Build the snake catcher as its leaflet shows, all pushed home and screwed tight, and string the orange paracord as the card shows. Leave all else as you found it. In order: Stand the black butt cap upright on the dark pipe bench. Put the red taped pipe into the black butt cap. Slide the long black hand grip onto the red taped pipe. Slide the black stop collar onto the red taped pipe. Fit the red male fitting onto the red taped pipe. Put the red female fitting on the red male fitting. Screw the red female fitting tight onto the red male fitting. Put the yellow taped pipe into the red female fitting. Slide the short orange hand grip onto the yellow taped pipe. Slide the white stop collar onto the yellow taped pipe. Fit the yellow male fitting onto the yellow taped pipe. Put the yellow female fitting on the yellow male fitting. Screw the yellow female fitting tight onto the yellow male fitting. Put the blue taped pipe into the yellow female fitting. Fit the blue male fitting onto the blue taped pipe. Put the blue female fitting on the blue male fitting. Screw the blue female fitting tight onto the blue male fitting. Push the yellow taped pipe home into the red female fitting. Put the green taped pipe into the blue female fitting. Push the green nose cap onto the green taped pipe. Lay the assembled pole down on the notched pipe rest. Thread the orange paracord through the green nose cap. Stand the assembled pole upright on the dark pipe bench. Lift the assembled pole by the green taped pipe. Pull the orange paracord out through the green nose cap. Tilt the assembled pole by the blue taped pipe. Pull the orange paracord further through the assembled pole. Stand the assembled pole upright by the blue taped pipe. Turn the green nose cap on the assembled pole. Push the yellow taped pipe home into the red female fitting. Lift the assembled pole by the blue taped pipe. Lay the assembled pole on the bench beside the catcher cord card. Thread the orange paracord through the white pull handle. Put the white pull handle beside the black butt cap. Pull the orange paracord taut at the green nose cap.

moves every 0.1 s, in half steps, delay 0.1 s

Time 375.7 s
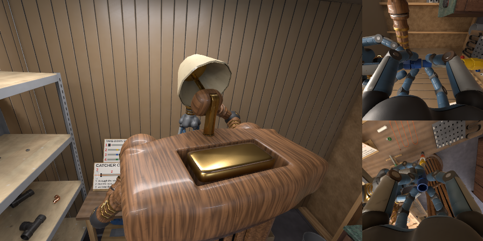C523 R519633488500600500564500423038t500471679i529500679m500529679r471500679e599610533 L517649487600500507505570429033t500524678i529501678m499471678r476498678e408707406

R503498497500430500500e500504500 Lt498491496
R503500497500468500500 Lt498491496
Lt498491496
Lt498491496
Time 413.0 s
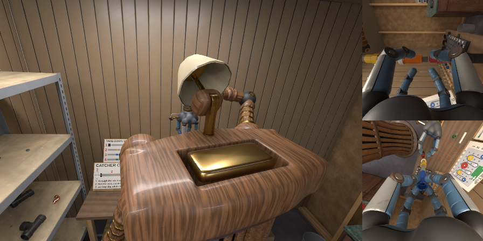C523 R516628487501600499534501594023t500478679i521500679m500520678r479500679e613570519 L507715487600500507505571429058t500539679i539500679m500461679r461500679e428722378

R501498497499500503500t498513493
Rt498512493
Rt498512493
Rt498512493
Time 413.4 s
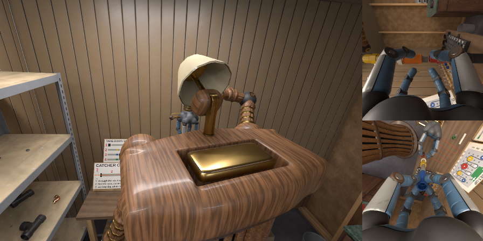C523 R516628487500600498534502594023t500478678i521500679m500520678r479500679e614571520 L507715487600500507505571429058t500539679i539500679m500461679r461500679e428722378

R503498497498500501500t498512493r520494489
Rt498512493
Rt498513493m502487493
Rt498513493
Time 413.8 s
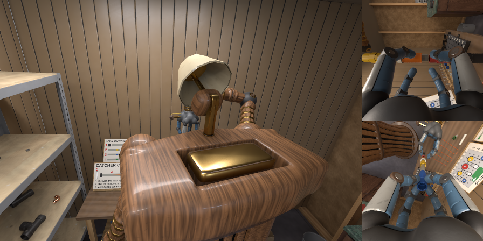C523 R516628487500600497534503594023t500478678i521500679m500520678r479500679e614572520 L507715487600500507505571429058t500539679i539500679m500461679r461500679e428722378

Rt498512494
Rt498512494
Rt498513493
Rt498513493
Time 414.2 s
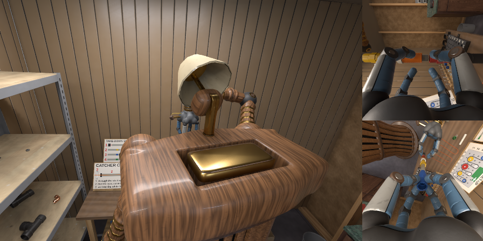C523 R516628487500600497534503594023t500478678i521500679m500520678r479500679e614572520 L507715487600500507505571429058t500539679i539500679m500461679r461500679e428722378

Rt498513493
Rt498513493r519493489
Rt498513493
Rt498513493
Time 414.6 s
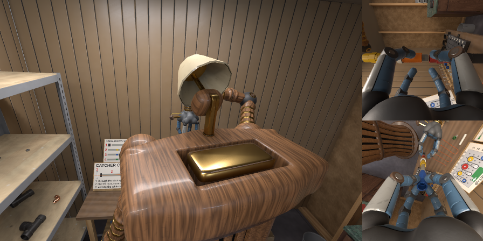C523 R516628487500600497534503594023t500478678i521500679m500520678r479499679e614572520 L507715487600500507505571429058t500539679i539500679m500461679r461500679e428722378

R499500498t498513493
Rt498513493
R499498498t498513493
Rt498513493i483500491
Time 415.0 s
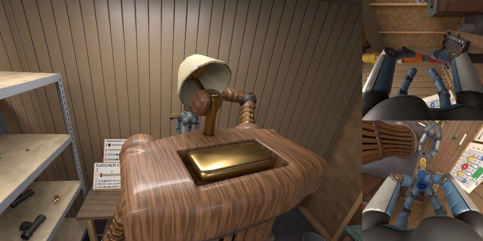C523 R516628488500600497534503594023t500478678i521500679m500520678r479499679e614572520 L507715487600500507505571429058t500539679i539500679m500461679r461500679e428722378

R499498498t498513493
Rt498513493m502488493
Rt498513493
R499498498t498513493m502488494
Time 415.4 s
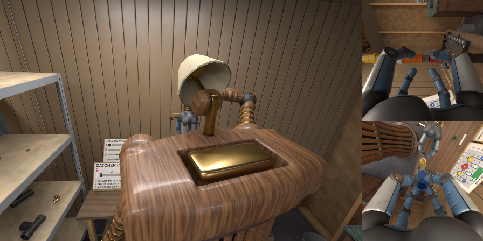C523 R516628488500600497534503594023t500478678i521499679m500520678r479499679e614572520 L507715487600500507505571429058t500539679i539500679m500461679r461500679e428722378

Rt498513493
Rt498513493
Rt498513493
Rt498513493
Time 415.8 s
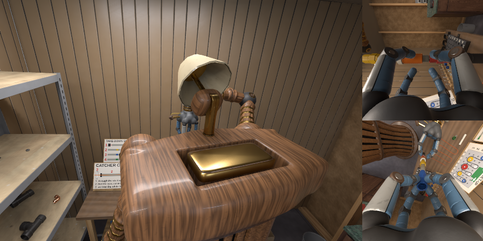C523 R515628488500600497534503594023t500478678i521499679m500520678r479499679e614572520 L507715487600500507505571429058t500539679i539500679m500461679r461500679e428722378

Rt498513493
Rt498513493
Rt498513493
Rt498513493m502489494
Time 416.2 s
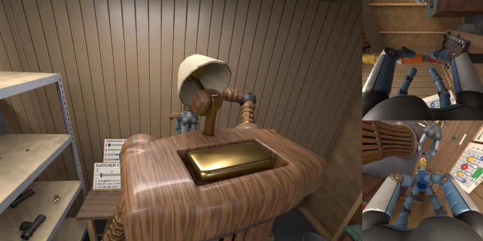C523 R515628488500600497534503594023t500478678i521499679m500520678r479499679e614572520 L507715487600500507505571429058t500539679i539500679m500461679r461500679e428722378

Rt498513493
Rt498513493
Rt498513493
Rt498513493
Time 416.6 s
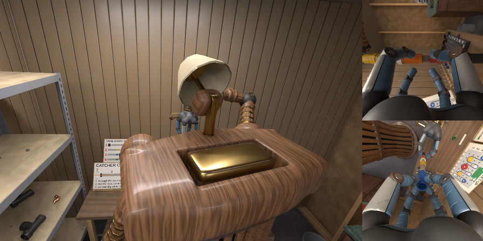C523 R515628488500600497534503594023t500478678i521499679m500520678r479499679e614572520 L507715487600500507505571429058t500539679i539500679m500461679r461500679e428722378

Rt498513493
Rt498513493
Rt498513493
Rt498513493
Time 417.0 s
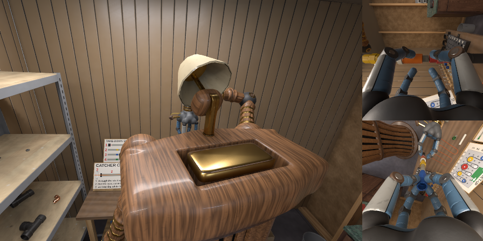C523 R515628488500600497534503594023t500478678i521499679m500520678r479499679e614572520 L507715487600500507505571429058t500539679i539500679m500461679r461500679e428722378

Rt498514493
Rt498514493
Rt498513493
Rt498513493
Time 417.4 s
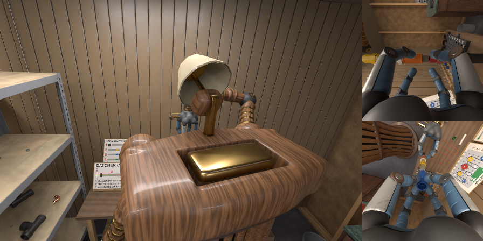C523 R515628488500600497534503594023t500478678i521499679m500520678r479500679e614572520 L507715487600500507505571429058t500539679i539500679m500461679r461500679e428722378

Rt498513493r519493490
R503500497t498513493m502489495
Rt498514493
Rt498514493
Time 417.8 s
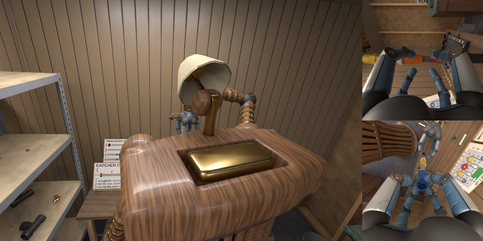C523 R516628488500600497534503594023t500478678i521499679m500520678r479499679e614572520 L507715487600500507505571429058t500539679i539500679m500461679r461500679e428722378

Rt498514492
R500500496t498513493m502489494r520493489
R500502496t498513493
R501502497t498513493r519493489
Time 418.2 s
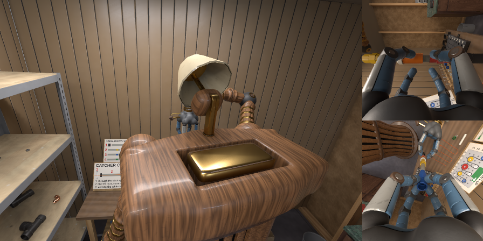C523 R516629488500600497534503594023t500478678i521500679m500520678r479500679e614572520 L507715487600500507505571429058t500539679i539500679m500461679r461500679e428722378

R501504497t498513492
R501506497t498513492
R501498497t498513493
Rt498513493
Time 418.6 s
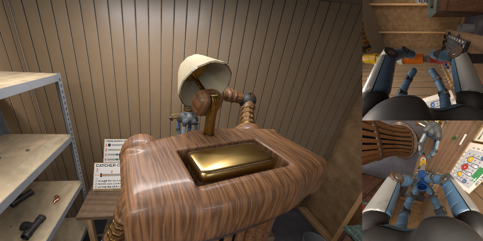C523 R516629488500600497534503594023t500478678i521500679m500520678r479499679e614572520 L507715487600500507505571429058t500539679i539500679m500461679r461500679e428722378

Rt498513493
Rt498513493
Rt498513493i483499491
Rt498513493
Rt498514493 L501498497t500502500i502500500m500498500r498500500
Rt498514493 L501486497t500504500i504500500m500496500r496500500
Rt498514493 L499472498
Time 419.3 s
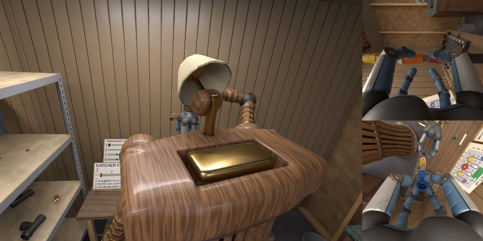C523 R516629488500600497534503594023t500478678i521499679m500520678r479499679e614572520 L507715487600500507505571429058t500539679i539500679m500461679r461500679e428722378

Rt498514493 L498452496
Rt498514493m502490495 L498432496
Rt498514493 L498418496
Rt498514493 L498414496
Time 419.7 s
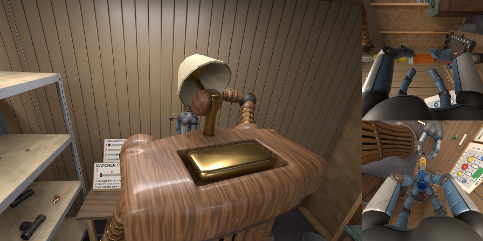C523 R516629488500600497534503594023t500478678i521499679m500520678r479499679e614572520 L507705487600500507505571429066t500543679i543500679m500458679r457500679e427721379

Rt498514493 L507426497
Rt498514492 L516444497
Rt498514492 L522468499
Rt498514492 L524488500
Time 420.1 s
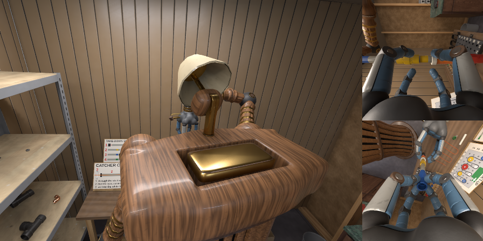C523 R515629488500600497534503594023t500478678i521499679m500520678r479499679e614572520 L508689486600501507504571429066t500543679i543500679m500457679r457500679e425721383

Rt498514492 L522496499
Rt498514493 L519498498
Rt498514493r519493490 L513500499
Rt498514493 L505500498
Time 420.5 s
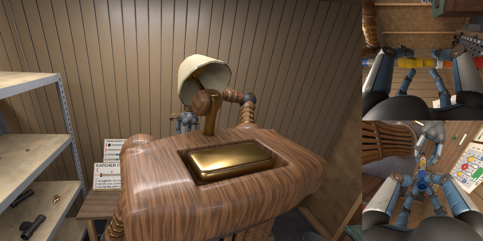C523 R516629488500600497534503594023t500478678i521499679m500520678r479499679e614572520 L513688487600500507505571429066t500543679i543500679m500457679r457500679e427721384

Rt498514492
Rt498514492
Rt498514492 Lt500499500i499500500m500502500r501500500
Rt498514492 Lt500496500i495500500m500505500r505500500
Rt499514492
Rt499514492 L499498498t500496500i495500500m500505500r505500500
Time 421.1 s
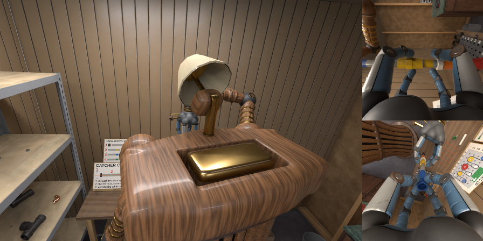C523 R516629488500600497534503594023t500478678i521499679m500520678r479499679e614572520 L514688487600500507505571429063t500542679i542500679m500459679r458500679e428721384

Rt499514492 Lt500496500i495500500m500505500r505500500
Rt499514492 Lt500496500i495500500m500505500r505500500
Rt499514492 L501500497t500496500i495500500m500505500r505500500
Rt499514492 Lt500496500i499500500m500505500r505500500
